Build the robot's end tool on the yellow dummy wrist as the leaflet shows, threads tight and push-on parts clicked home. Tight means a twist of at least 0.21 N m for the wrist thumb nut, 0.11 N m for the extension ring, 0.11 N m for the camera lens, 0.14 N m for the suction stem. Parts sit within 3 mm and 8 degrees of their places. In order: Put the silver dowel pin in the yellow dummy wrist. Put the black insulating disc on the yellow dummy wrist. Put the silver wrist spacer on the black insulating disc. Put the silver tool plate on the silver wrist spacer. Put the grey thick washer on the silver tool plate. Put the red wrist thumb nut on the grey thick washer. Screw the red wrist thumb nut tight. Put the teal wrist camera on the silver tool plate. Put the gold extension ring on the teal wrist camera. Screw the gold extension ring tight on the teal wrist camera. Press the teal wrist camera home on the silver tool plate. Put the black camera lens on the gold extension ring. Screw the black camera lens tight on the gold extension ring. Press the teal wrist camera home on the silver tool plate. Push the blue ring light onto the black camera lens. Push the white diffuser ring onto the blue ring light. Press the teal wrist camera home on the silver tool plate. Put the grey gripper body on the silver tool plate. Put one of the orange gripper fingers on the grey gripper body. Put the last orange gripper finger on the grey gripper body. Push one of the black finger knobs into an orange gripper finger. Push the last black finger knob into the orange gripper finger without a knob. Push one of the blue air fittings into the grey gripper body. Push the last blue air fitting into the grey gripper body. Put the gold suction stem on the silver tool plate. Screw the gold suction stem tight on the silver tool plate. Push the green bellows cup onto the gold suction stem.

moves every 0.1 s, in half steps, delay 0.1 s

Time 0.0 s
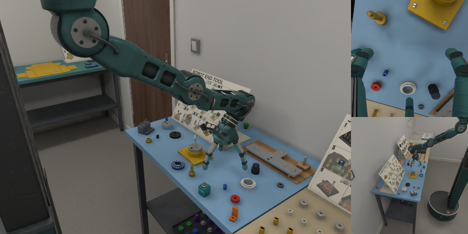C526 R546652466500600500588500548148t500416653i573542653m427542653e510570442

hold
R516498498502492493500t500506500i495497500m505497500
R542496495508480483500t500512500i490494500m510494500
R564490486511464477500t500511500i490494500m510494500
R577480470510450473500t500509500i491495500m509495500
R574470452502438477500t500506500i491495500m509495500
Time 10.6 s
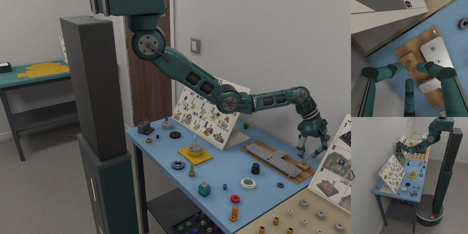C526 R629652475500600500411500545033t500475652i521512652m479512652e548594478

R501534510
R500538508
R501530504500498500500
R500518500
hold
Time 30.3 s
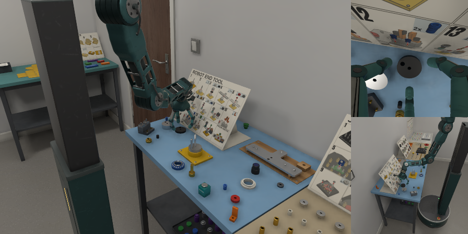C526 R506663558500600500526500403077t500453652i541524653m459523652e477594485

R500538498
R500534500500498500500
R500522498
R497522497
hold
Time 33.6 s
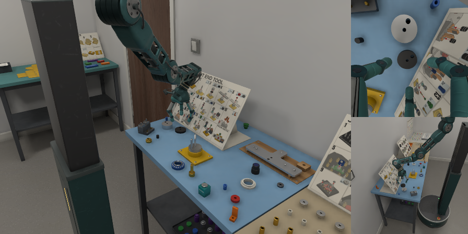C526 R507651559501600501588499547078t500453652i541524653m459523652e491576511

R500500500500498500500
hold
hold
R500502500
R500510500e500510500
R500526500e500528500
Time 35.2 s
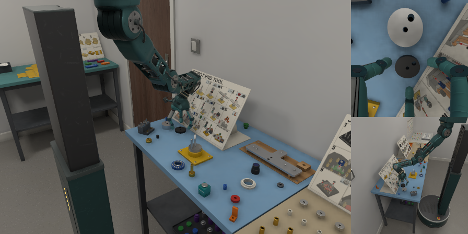C526 R507662559501600501588499548078t500453652i541524653m459523652e491586512

R497524495
R498520499
R500512500
hold
hold
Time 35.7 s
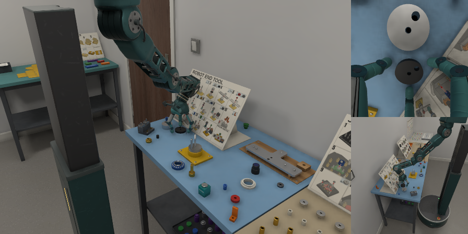C526 R506667558500600500587500549078t500453652i541524653m459523652e491584513

Rt500503500i497499500m502499500
Rt500505500i496497500m504497500
Rt500505500
Rt500505500i496497500m504497500
Rt500505500i496497500m504497500
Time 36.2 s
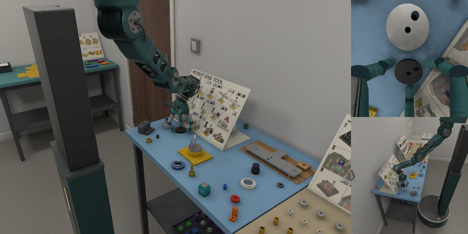C526 R506667558500600500587499549069t500458653i538522653m463522652e491584513

Rt500505500i496497500m504497500
Rt500505500i496497500m504497500
Rt500505500i495497500m504497500
Rt500505500m504497500
Rt500505500i495497500m504497500
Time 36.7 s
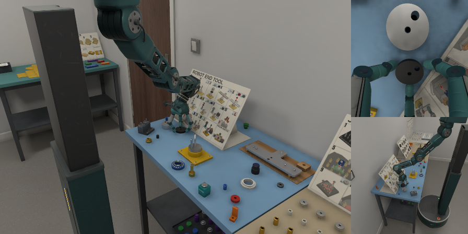C526 R506667558500600500587499549056t500465653i532519653m468519653e491584513

Rt500500499i495497500m500500499
Rt500499500i495497500
Rt500507498i493496498m508495498
Rt500514496i487493495m516491495
Rt500518494i481489492m522487492
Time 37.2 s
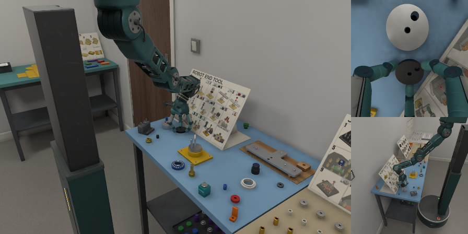C526 R506667558500600500587500549052t500467652i529517652m469518652e491584513

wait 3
Rm520488493
hold
hold
R500496500
R500484500e500482500
R500466500e500464500
R500456500e500456500
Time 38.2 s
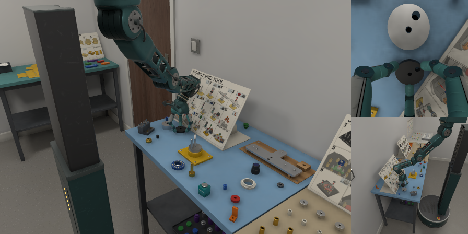C526 R506664558500600500587500549051t500467652i529517652m469518652e491581513

R500460498m520487492e500458500
R500470500e500464502
R500486500m520487492e500482502
Rm520487492e500498500
Ri482490493m520487492
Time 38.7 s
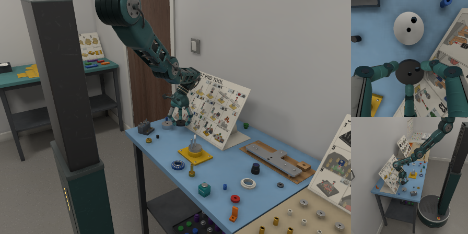C526 R506657558500600500587500549051t500467652i529517652m469518652e491574513

Rm520487492
Rm520487492
R499496502502500500500m520487492
R497484513511504493500m520487492
R494474524522510488500m520487492
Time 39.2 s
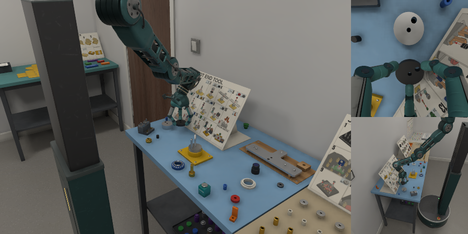C526 R506656559501600501587498549051t500467652i529517652m469518652e490577511

R488466526528510487500m520486492
R481456521533504485500m520486492
R473450517539496482500m520486492
R493454512537480476500m520486492
R523464509528458466500m520486492
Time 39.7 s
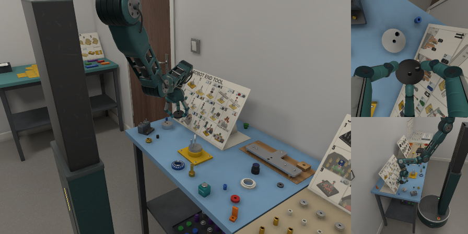C526 R502645565516594531586472543051t500467652i529517652m469518652e479590495

R544476503519444460500m520486492
R552484493508440457500m519486492
R553486482497440455500m519486492
R549488473489438457500m519486492
R544488462481438459500m519486492
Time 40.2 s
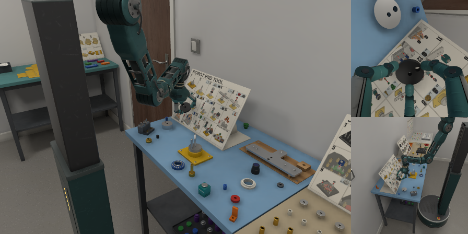C526 R514639564526582551538443573051t500467652i529517652m469518652e477593489

R541490450474442461500m519486492
R539490441467442467500m519486492
R534490430460442471500m519486492
R526490415455446476500m519486492
R519488404452448481500i481490493m519486492
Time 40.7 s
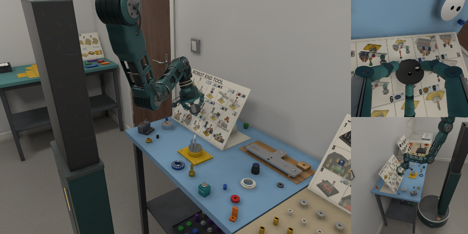C526 R525636548525588541475465590051t500467652i529517652m469518652e475595483

R510488394452450491500i481490493m519485492
R499490391454454499500i481490493m519485492
R488492389459460508500i481490493m519485492
R477496392463462516500i481490493m519485492
R475502401472464520500i481491493m519485492
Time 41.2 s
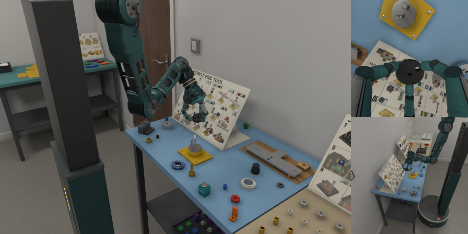C526 R524633518514598512437500577051t500468652i529517652m469518652e470598472

R477506417480466519500i481491493m519485492
R489516441487470516500i481491493m519485492
R503526464493472506500i481491493m519485492
R508522483498480500500i481491493m519485492
Ri481491493m519485492
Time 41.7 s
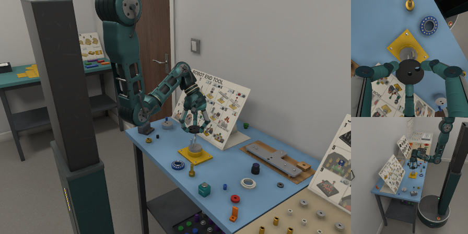C526 R521638501500600500417500555051t500468652i529517652m469518652e464599463

Ri481491493m519485492
Ri481491493m519485492
R500500500i481491493m519485492
R500504500i481491493m519485492
R502508500i481491493m519485492
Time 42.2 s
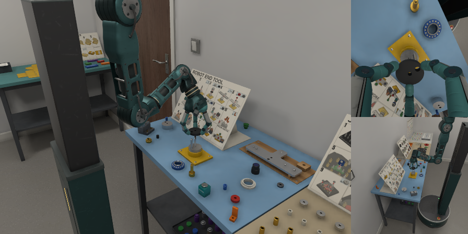C526 R521638501500600500416500554051t500468652i529517652m469518652e464599463

R502510500i482491493m519485492
R500510498i482491493m519485492
R498510499i482491493m519485492
R500512500i482491493m519485492
R500512500i482491493m519485492
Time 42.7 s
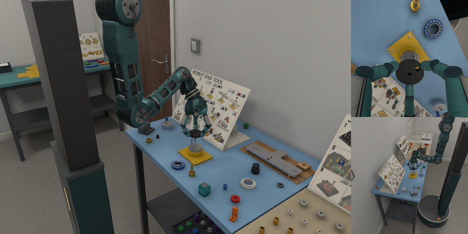C526 R521641501500600500416500554051t500468652i529517652m469518652e464599462

R500510500i482491493m519485492
R500510500i482491493m519485492
R500510500i482491493m519485492
R500510500i482491493m519485492
R500510500t499516495i482492493m519485492
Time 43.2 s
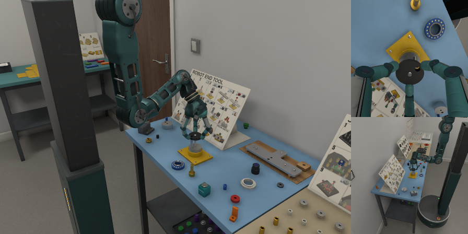C526 R521644501500600500416500554051t500468652i529517652m469518652e463599462

R500510500t499516495i482492493m519485492
R500512500t499516495i482492493m519485492
R500512500i482492493m519485492
R500510500i482492493m519485492
R500510500i482492493m519485492
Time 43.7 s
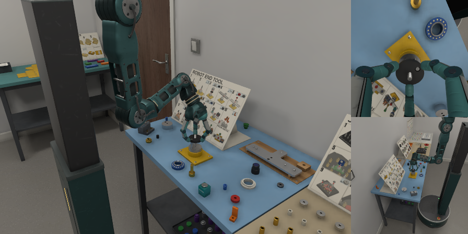C526 R521647501500600500416500554051t500468652i529517652m469518652e463599461

R500510500i482492493m519485492
R500510500i482492493m519485492
R500510500i482492493m519485492
R500510500i482492493m519485492
R500510500i482492493m519485492
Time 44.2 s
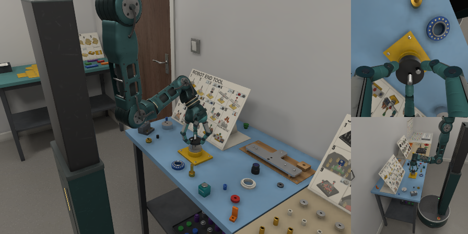C526 R521650501500600500416500554051t500468652i529517652m469518652e463599461

R500512500i482492493m519485492
R500512500i482492493m519485492
R500510500i482492493m519485492
R500510500i482492493m519485492
R500510500i482492493m519485492
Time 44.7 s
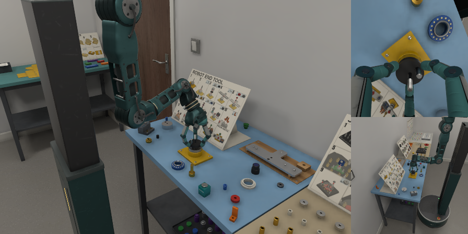C526 R522653501500600500416500554051t500468652i529517652m469518652e463599461

R500510500i482492493m519485492
R500510500t499516495i482493494m519485493
R500510500t499516495i482493494m519485493
R500508500t499516495i482493494m519484492
Rt499516495i482493494m519484492
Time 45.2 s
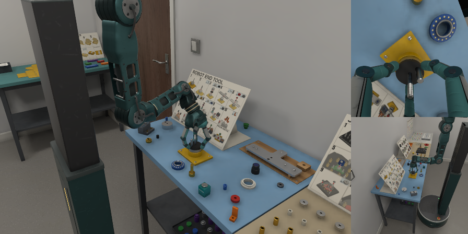C526 R522656501500600500416500554051t500468652i529517652m469518652e463599461

Rt499516495i482493494m519484492
Rt499516495i482493494m519484492
Rt499515495i483493494m518486493
Rt500507498i492497498m509493497
R500502500t500499500i500500501m500500501
R500500500i501500500m499500500
Rt500499500i501501500m499501500
R498486500t500498500i501501500m499501500
R499462502t500497500i503501500m498501500
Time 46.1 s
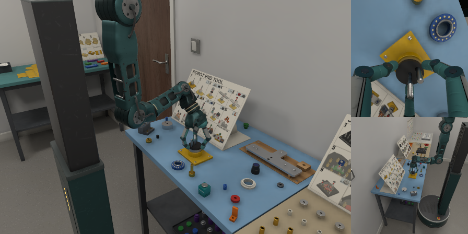C526 R522655501500600500416500554056t500466653i531518652m467519653e463599461

R493438514500498500500t500490500i507504500m492504500
R484424533500496500500t500488500i509505500m492505500
R473434556500492500500t500491500m495503500
R462462576499490502500m498501500
R457490589499488502500
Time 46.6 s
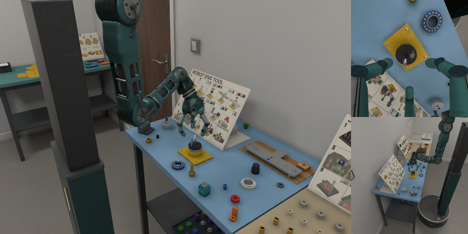C526 R517639510501600500414501551076t500453653i540523652m460523653e466599467

R456510594500488500500
R455524592500488500500
R454530588500488502500
R456532587502488501500
R456534587502488501500
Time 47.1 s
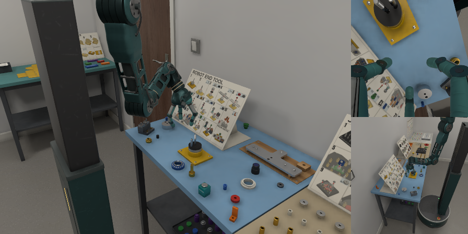C526 R505644534500600499409501541077t500453653i540523652m459523653e468596481

R456534587502488501500
R456534587500488502500
R460534585500488500500
R461532580502488500500
R465526567502490501500
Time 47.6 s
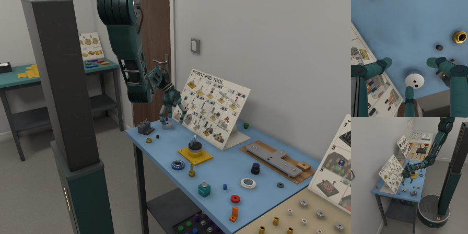C526 R493653558500600499405501530077t500453653i540523652m459523653e467589500

R474520552502494501500
R484512533502496500500
hold
hold
hold
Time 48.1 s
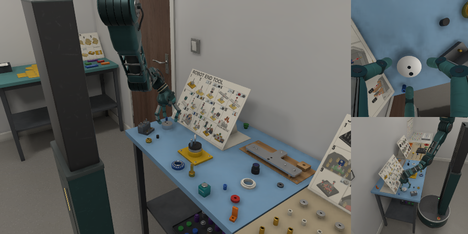C526 R488657568500600500403500526077t500453653i540523652m459523653e466585508

hold
R500504500
R500518500499502502500
R500532502499504502500
R502536501
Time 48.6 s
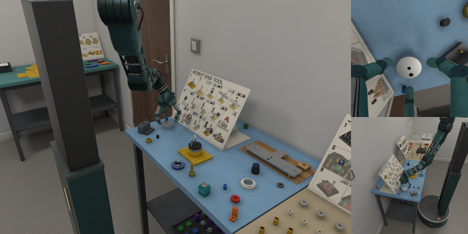C526 R488660568499600500404499527077t500453653i540523652m459523653e466583510

R502530501
R502518500
hold
R500500498
hold
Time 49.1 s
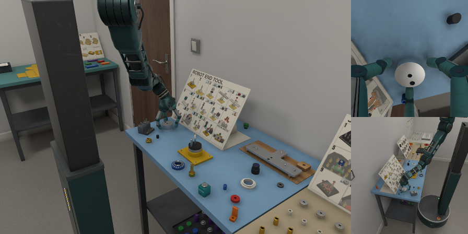C526 R489665568499600499404499527077t500453653i540523652m459523653e467581512

Rt500503500i498499500m503499500
Rt500505500i496498500m504497500
Rt500505500
Rt500505500i496497500m505497500
Rt500505500i496497500m505497500
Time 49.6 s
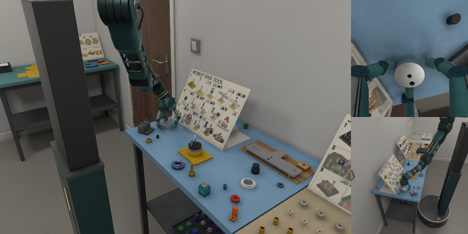C526 R489665568499600499404499527067t500458653i537521653m464521653e466582512

Rt500505500i496497500m505497500
Rt500506500i496497500m505497500
Rt500506500i496497500m505497500
Rt500506500i496497500m501500500
Rt500500499i496497500
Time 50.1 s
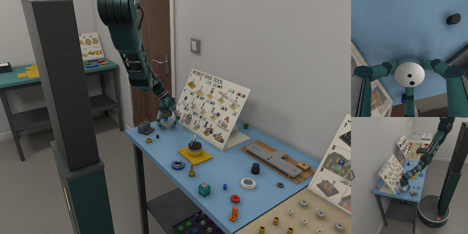C526 R489665568499600499404499527055t500465653i531518653m468519653e466582512

Rt500504499i496498499m506497498
Rt500510497i489494496m514492495
Rt500517495i482490493m521488492
Rt500517494i481489492m522487491
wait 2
R501476498502508500500
R504456493502518500500
R511458479500540500500
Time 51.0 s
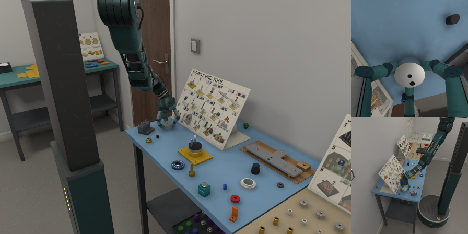C526 R489661567500600501406499534052t500467652i529517652m470517652e466583510

R516468467498562500500
R518474465498572500500
R521480468502576500500
R528486489515574500500
R538492513527570499500
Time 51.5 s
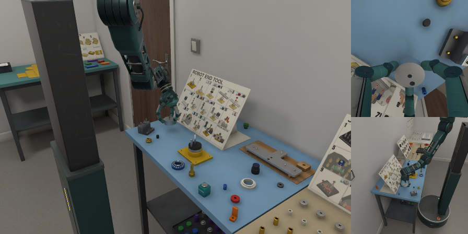C526 R494654560501600505445496583051t500467652i529517652m470517652e471584508

R545494522531568500500
R544492518532570502500
R542490512530570505500
R541488506528570505500
R537488501525572508500
